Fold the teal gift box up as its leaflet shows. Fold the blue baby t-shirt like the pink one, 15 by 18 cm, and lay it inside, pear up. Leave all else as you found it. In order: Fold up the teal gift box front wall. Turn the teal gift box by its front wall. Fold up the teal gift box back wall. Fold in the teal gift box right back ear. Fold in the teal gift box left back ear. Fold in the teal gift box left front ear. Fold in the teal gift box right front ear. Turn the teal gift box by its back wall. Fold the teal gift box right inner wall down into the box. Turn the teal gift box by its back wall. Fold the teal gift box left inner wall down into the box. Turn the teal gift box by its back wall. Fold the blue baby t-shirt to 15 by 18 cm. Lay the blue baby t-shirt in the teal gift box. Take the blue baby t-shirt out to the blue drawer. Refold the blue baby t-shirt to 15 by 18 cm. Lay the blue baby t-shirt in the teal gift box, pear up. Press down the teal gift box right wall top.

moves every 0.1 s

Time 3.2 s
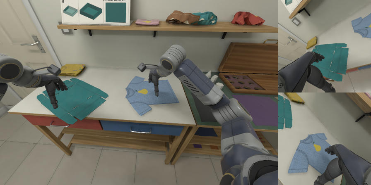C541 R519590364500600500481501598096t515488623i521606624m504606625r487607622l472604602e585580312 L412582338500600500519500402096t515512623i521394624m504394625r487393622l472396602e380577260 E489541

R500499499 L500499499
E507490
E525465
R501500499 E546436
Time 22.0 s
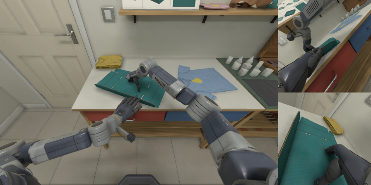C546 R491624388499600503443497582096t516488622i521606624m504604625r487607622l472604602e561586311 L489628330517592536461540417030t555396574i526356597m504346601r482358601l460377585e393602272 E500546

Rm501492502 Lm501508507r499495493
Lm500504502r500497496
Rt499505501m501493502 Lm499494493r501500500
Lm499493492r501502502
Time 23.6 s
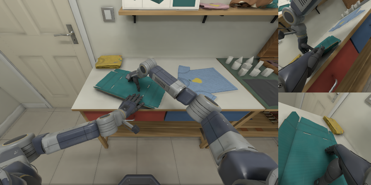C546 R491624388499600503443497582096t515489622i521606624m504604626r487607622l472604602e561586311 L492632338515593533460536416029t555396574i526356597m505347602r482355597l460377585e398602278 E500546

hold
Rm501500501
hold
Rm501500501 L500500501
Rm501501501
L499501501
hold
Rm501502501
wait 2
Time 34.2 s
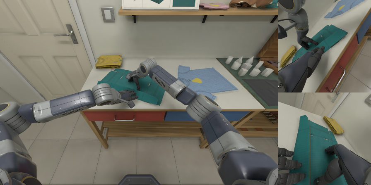C546 R491624388499600503443497582096t517491623i521606624m505600626r487607622l472604602e561586311 L482624341500600501460501408030t555396574i526356597m503346601r482355597l460377585e395576293 E500546

Rm501506500 L496498489503499499500m501504504e492500492
Rm501507500 L494503486503500499500e490503488
Rm501508500 L493506484503500499500m501502502e490507486
R499515497497500499500m501508500 L493508484503500499500m501500500e490508485
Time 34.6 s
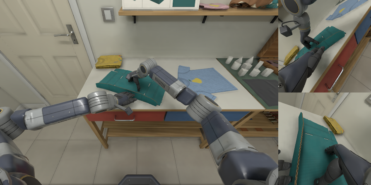C546 R491624388499600503443497582096t517491622i521606624m504601626r487607622l472604602e561586311 L479624336502600507461507408028t555396574i526356597m504350605r482355597l460377585e391578288 E500546

Rm500509500 L494508486502500499500m500498498
Rm500510500 L495507487501500499500m500497497
Rm500509500 L495508488501500499500
L496506492
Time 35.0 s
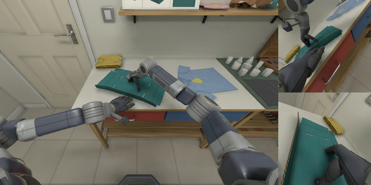C546 R491624388499600502443497582096t516491622i521606624m504607626r487607622l472604602e561586311 L477627330504599510461510408029t555396574i526356597m504347602r482355597l460377585e388582281 E500546

Rm500506499
hold
hold
Rm500501500
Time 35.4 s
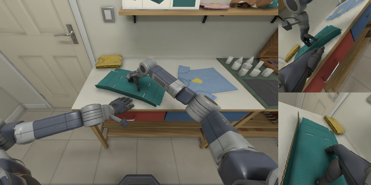C546 R491624388499600501443499582096t515491622i521606624m504611624r487607622l472604602e561585311 L477628329504599510461510408029t555396574i526356597m504347602r482355597l460377585e388582280 E500546

Rm500499501
Rm500498501
Rm500497501
Rm500496501
Rm500495501
R501513497
Rm500494502
Rm500493502
Rm500492502
Rm500491502
Rm500490502
hold
Rm501489503
Rm501488503
hold
Rm501487503
Rm500486503
hold
Rm500485502
hold
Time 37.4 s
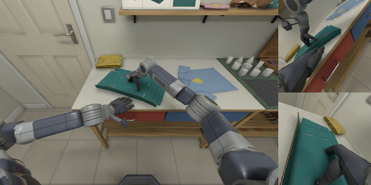C546 R491624388499600502442498582096t515489622i521606624m504608625r487607622l472604602e561586310 L477628329504599510461510408029t555396574i526356597m504347602r482355597l460377585e388582280 E500546

Rm501484502
hold
hold
Rm501486502
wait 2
Rm500488503
Rm500489503
Rm500490503
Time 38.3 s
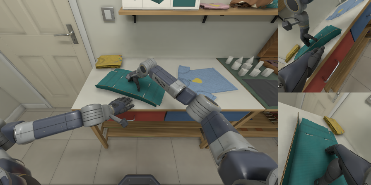C546 R491624388499600503442497582096t516490622i521606624m504604626r487607622l472604602e561586310 L477628329504599510461510408029t555396574i526356597m504347602r482355597l460377585e388582280 E500546

hold
Rm501491502
Rm501492502
Rm501492501
Rm501493501
hold
Rm500494502
Rm500494502
hold
Rm500495501
hold
Rm500496501
hold
R502508496
